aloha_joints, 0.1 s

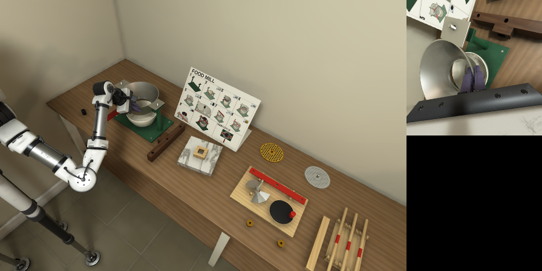R joints 86 58 -77 130 44 -95 -95, 702 -185 957, 56 -16 -82, -73 -56 -39, 5. Torso joints 678. Base. Camera 152 -862 1786, 56 31 -77, 56 -82 8
[1.494, 1.006, -1.335, 2.263, 0.765, -1.657, -1.653, 0.04, 0.678, 0.000, 0.000, 0.000]

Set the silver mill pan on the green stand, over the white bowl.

[1.507, 0.993, -1.348, 2.265, 0.754, -1.643, -1.658, 0.00, 0.678, 0.000, 0.000, 0.000]
